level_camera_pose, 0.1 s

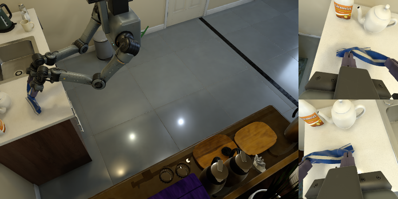R -859 1207 1035, -54 80 -28, -47 0 89, 2. L -792 1207 915, -54 80 -28, -46 0 89, 2. Base. Camera 2276, 1 81 59, 100 -2 0
R285802509446580472453500589002 L302802479446580472454500589002 B500500500

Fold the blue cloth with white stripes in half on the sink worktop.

R280790508441575470453499589000 L298790475441575469454500589000
